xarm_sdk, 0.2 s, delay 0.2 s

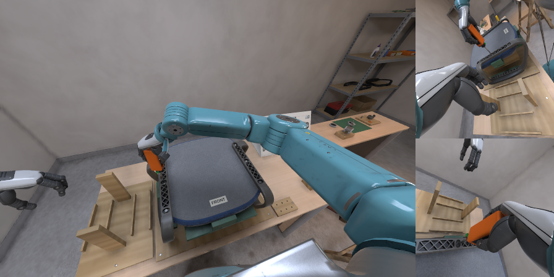R 467 60 397, 4 2 -100, 57 82 4, 36, tips 8 23 123, 21 71 125, 5 76 125. L 425 372 385, 0 0 -100, -39 92 0, 50, tips 15 -14 124, 21 -79 125, 4 -79 125. Base. Head -17 41. Camera 103 -25 787, 72 -22 -66, -30 -95 0
right.set_servo_cartesian([467.0, 60.1, 396.9, 177.9, 1.1, 145.2])
right.set_gripper_position(318)
right.move_thumb(7.5, 22.8, 123.5)
right.move_index(21.3, 71.4, 124.8)
right.move_middle(5.2, 76.0, 125.3)
left.set_servo_cartesian([424.7, 371.6, 385.4, -179.9, 0.0, -156.9])
left.set_gripper_position(441)
left.move_thumb(15.0, -14.4, 123.9)
left.move_index(20.8, -79.0, 125.1)
left.move_middle(3.8, -79.4, 125.1)
base.move(0.0, 0.0, 0.0)
head.move(-17.3, 41.3)

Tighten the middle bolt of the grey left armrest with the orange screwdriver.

right.set_servo_cartesian([466.6, 58.9, 399.3, 178.5, 0.8, 160.7])
right.set_gripper_position(187)
right.move_thumb(24.3, 54.3, 113.1)
right.move_index(20.1, 52.6, 119.1)
right.move_middle(3.5, 62.8, 122.2)
left.set_servo_cartesian([424.3, 371.5, 385.6, -179.9, 0.0, -156.9])
left.set_gripper_position(442)
left.move_thumb(14.8, -14.5, 123.9)
left.move_index(20.8, -78.9, 125.1)
left.move_middle(3.9, -79.2, 125.1)
base.move(0.0, -0.2, 0.0)
head.move(-17.4, 41.3)
